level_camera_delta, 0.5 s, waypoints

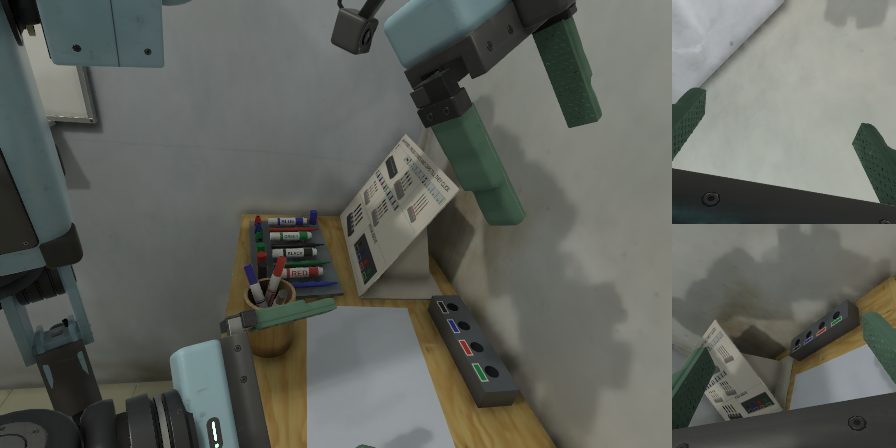R 29 258 196, 85 10 52, 34 65 -68, 110. L 144 59 228, 62 77 -13, 64 -40 66, 110. Base. Camera 503, 5 49 87, 99 -11 0

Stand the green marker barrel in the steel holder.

R500500500 L536609547533551498500 B500500500
